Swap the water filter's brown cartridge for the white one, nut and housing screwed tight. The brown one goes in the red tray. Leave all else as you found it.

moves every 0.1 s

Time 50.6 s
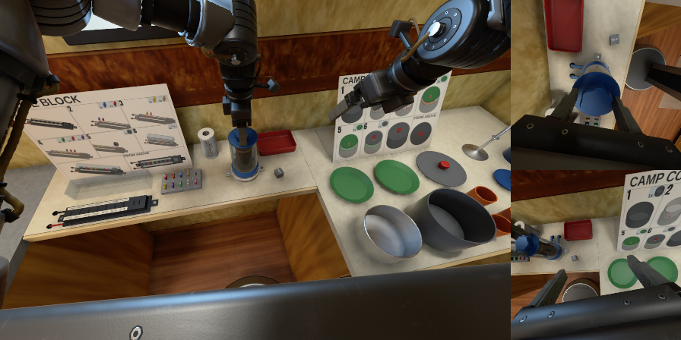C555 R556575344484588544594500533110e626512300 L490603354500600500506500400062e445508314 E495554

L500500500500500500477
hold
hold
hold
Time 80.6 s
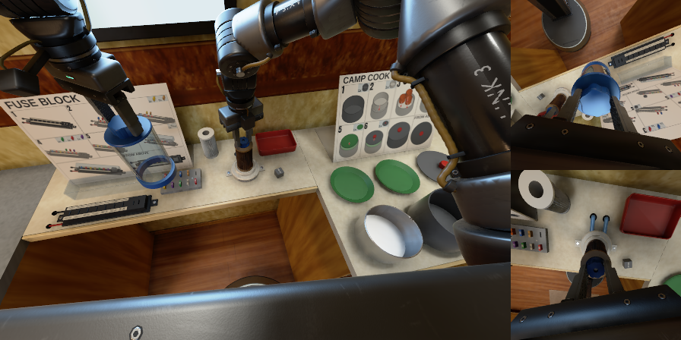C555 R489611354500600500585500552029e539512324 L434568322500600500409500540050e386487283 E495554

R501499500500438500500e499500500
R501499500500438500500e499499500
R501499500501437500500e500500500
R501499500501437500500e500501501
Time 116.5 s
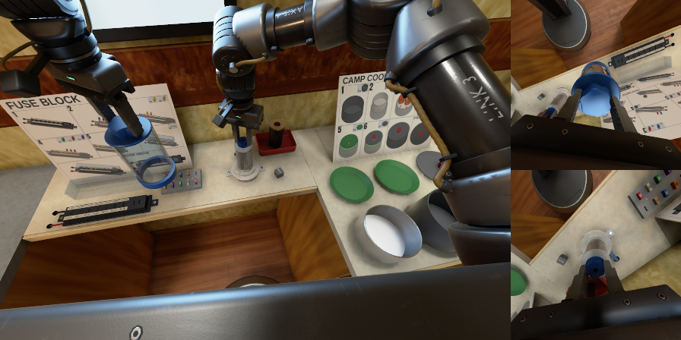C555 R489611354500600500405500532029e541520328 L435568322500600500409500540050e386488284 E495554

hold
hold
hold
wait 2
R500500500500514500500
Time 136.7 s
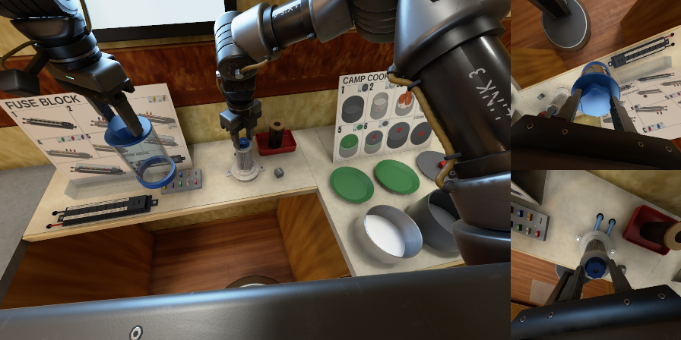C555 R489612354500600500570500571043e538513324 L435568322500600500409500540050e386487283 E495554

R500500499500459500500
R500499499500481500500
hold
R500500500500500500473
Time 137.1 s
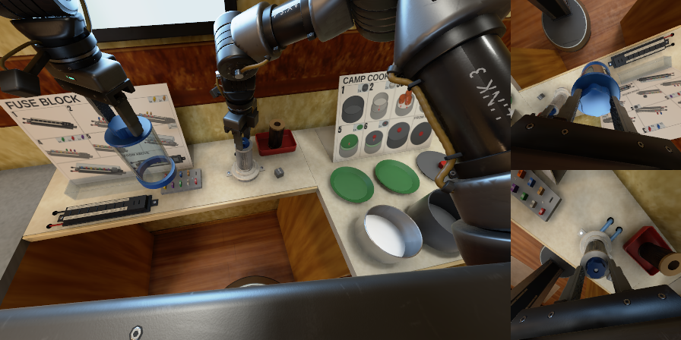C555 R489612354500600500540500592043e538513324 L435568322500600500409500540050e386488283 E495554

hold
hold
hold
R500500500500502500500
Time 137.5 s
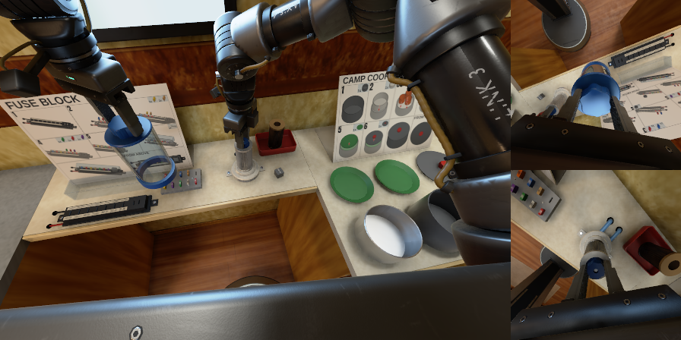C555 R489612354500600500540500592029e538513324 L435568322500600500409500540050e386488283 E495554

R500500500500520500500
R500500500500541500500
R500500500500555500500
R500500499500558500500
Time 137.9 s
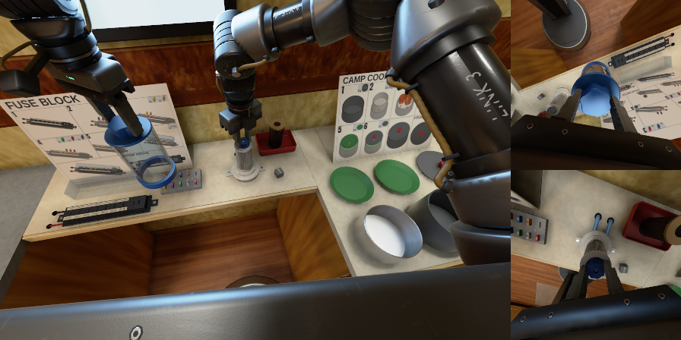C555 R489612354500600500581500559029e540516326 L434568322500600500409500540050e386488283 E495554

R500500499500559500500
R500500499500559500500
R500500499500559500500
R500500499500559500500
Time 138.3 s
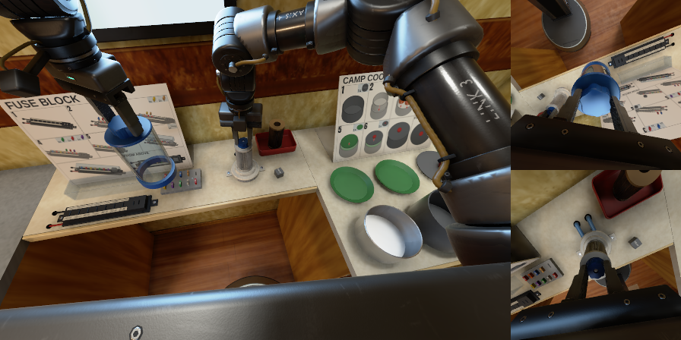C555 R489612354500600500599500484029e542522328 L434568322500600500409500540050e386488283 E495554

R500500499500559499500e500504501
R499500499500559499500e498499499
R499500499500559499500e498499499
R499500499500559499500e498499499
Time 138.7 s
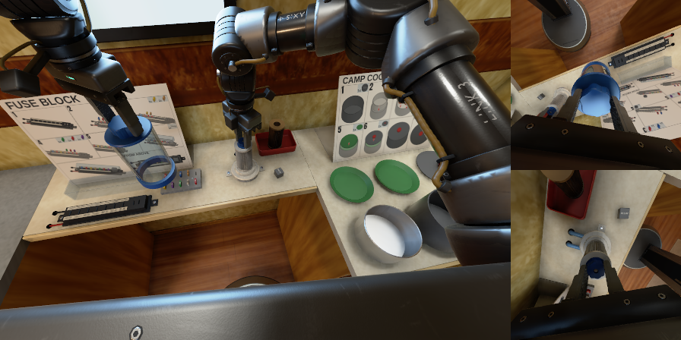C555 R489612354500600500559500419029e543524329 L434568322500600500409500540050e386487283 E495554

R499500499500559499500
R499500499500559499500e497499499
R499500500500558499500e498499499
R499500500500558499500e496497498
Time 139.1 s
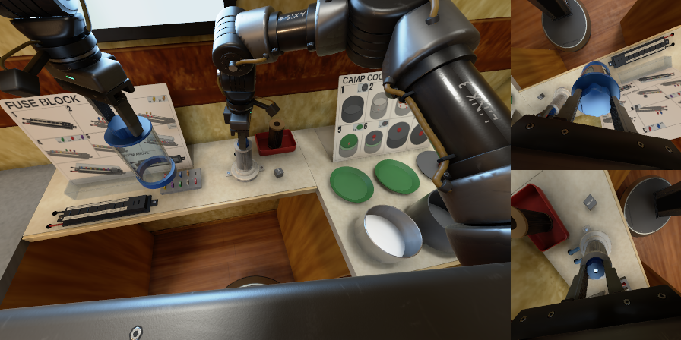C555 R489612354499600500494500400029e543524329 L434568322500600500409500540050e386487283 E495554

R499500500500559499500e497499499
R499500500500558499500e497499499
R499500500500554499500
R499500500500548499500e498504501
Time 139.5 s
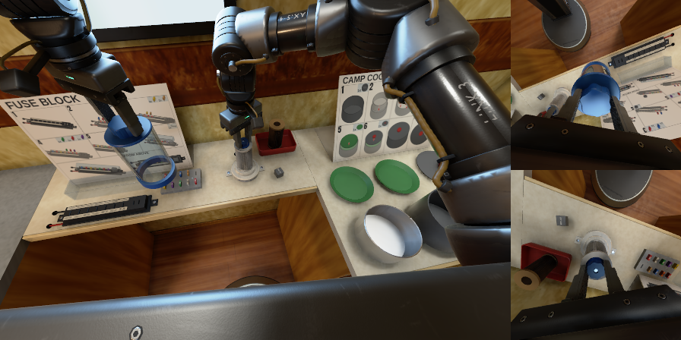C555 R489612354500600500421500438029e543524330 L434568322500600500409500540050e386487283 E495554

R499500500499539499500e497500499
R499500500499531499500
R499500500500519500500
hold
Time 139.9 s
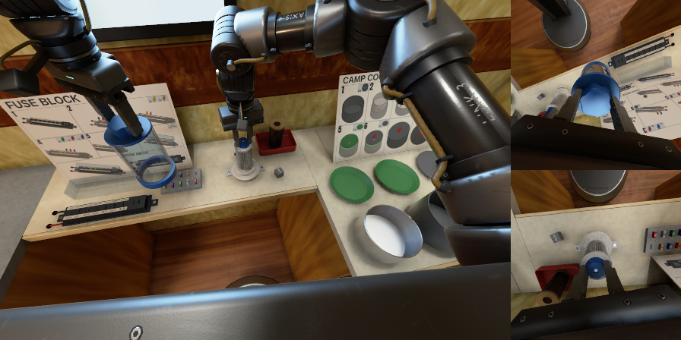C555 R489612354500600500405500468029e543525329 L434568322500600500409500540050e386487283 E495554

hold
hold
R499500500500502500518
hold
hold
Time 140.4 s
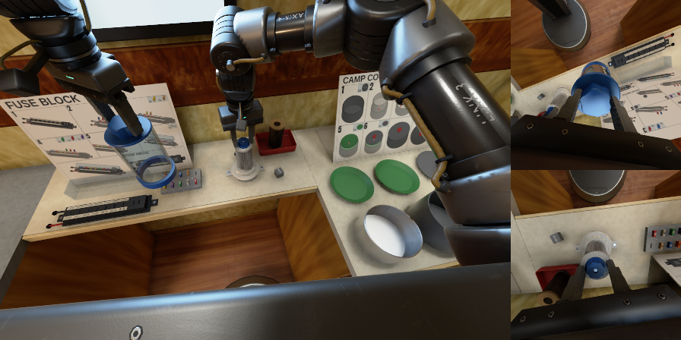C555 R489612354500600499405500470046e542525330 L434568322500600500409500540050e386487283 E495554

hold
R501497500
R501491500
R503480500501499500519 L503499501
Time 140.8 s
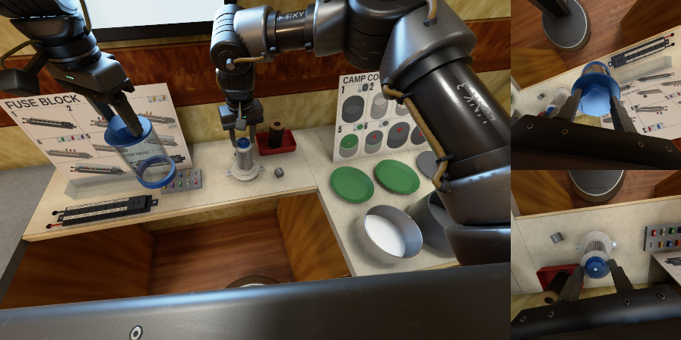C555 R489611354500600500404500470047e543524329 L435568322500600500409500540050e386487283 E495554

R507467498501496500500e509474493 L507499503
R517462496502487500500e520465491 L516498508500499500500
R531467494504471501500e535463491 L528497515500498500500
R540477493506457501500e546467491 L539496522500497500500
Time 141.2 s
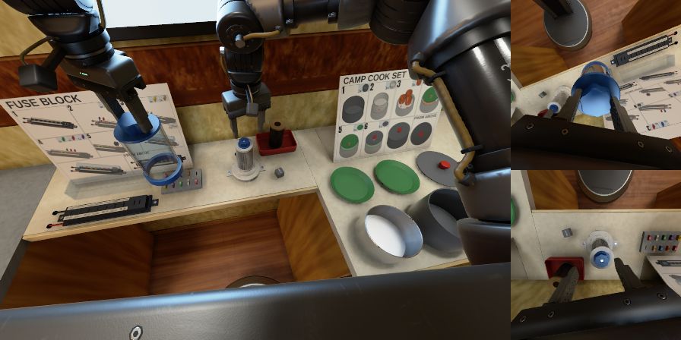C555 R495598353500600503411501454066e551513327 L440568326500600500408500539050e392487287 E495554

R542483494507451500500 L548496527500496500500
R539486495508451498500 L551496529501495500500
R534487495509451497500 L551496529501494500500
R532487494509450496500 L550496529501495500500e555501519
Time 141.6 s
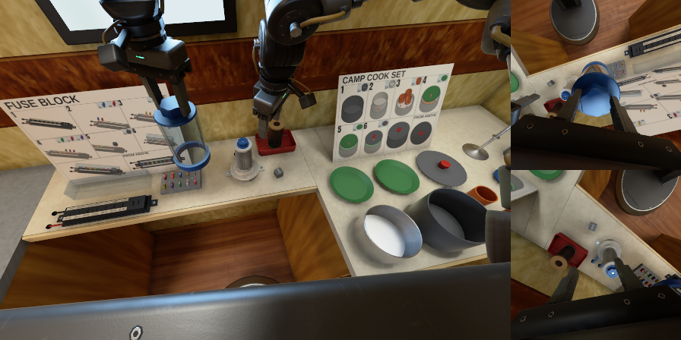C555 R509592350496599513458510410066e567503322 L458566336499600500406500533050e409487296 E495554

R531487494509450494500 L550495528500495499500e558502516
R532488494510450493500 L551496528500495500500e559505513
R532488495510451492500 L552496529501495500500e562508511
R532488495511451491500 L547503527501496500500e558513510
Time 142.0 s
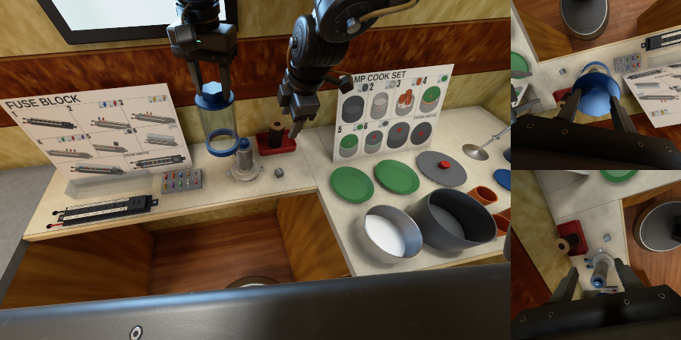C555 R522588348493597522524523406066e582497316 L478565347500600500404500527050e434489302 E495554

R531488495511452490500 L538516522501496500500e544519512
R532487494512451488500 L525530515500496500500e526524515
R531487494512452487500 L511541507500496500500e505525518
R532487494513452485500 L501547502500496499500e492526519
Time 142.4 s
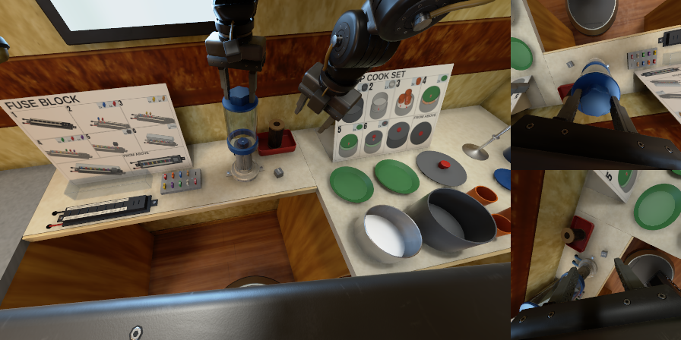C555 R533583347490595531573528438066e596494308 L489572354500600500403500522050e446497307 E495554

R533487494513453484500 L498548500500496499500
R535485494513454484500e541500472 L499547499500497500500
R538484494513457484500 L500543499500497500500
R536486493511463485500 L501537499500498500500
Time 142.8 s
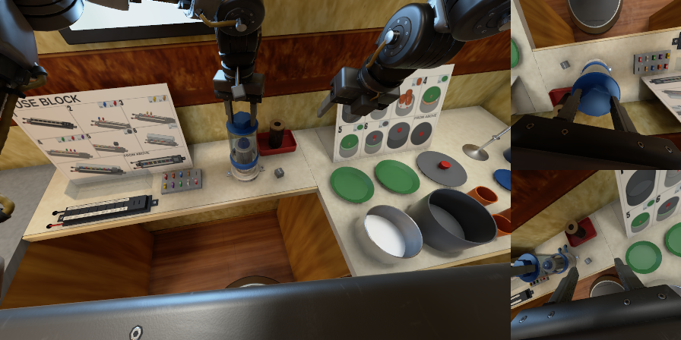C555 R546578344487591540599515497066e613494298 L490591354500600500402500518050e443507314 E495554

R528490494509473488500 L500527499500498500500
R516494497505484493500 L499518499
R506497499502493496500 L498512499
L498508500
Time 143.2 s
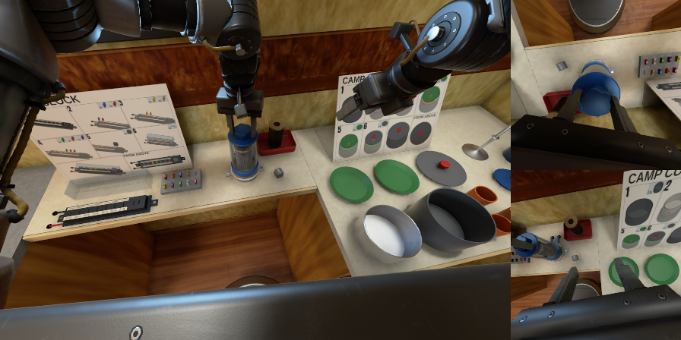C555 R556575343485588545595500531066e621497291 L489602354500600500401500515051e442513317 E495554

L500504500
L500503500
hold
hold
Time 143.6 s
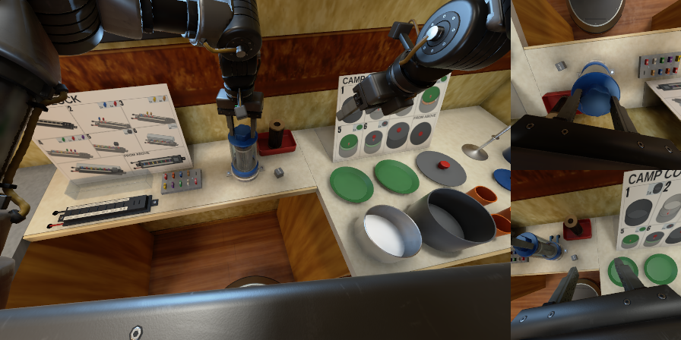C555 R556575343486588545595500531066e621496292 L489602354500600500401500515050e442514318 E495554

hold
hold
hold
R500500501
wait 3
L500503500500514500500
L500503500500529500500
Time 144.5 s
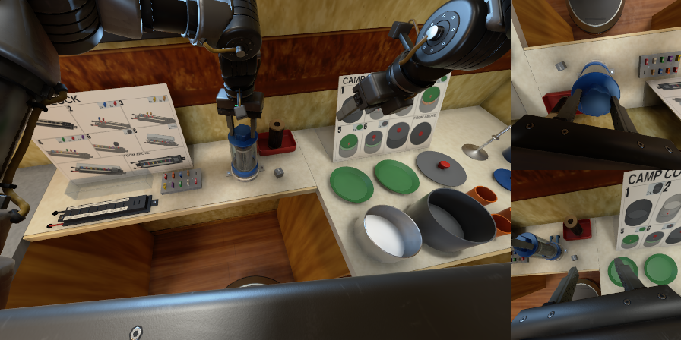C555 R556575343486588545595500531066e621496292 L489602354500600500402500520050e442513318 E495554

L500503500500544500500
L500503500500553500500
L500503500500559500500
L501503500500561500500e508488493
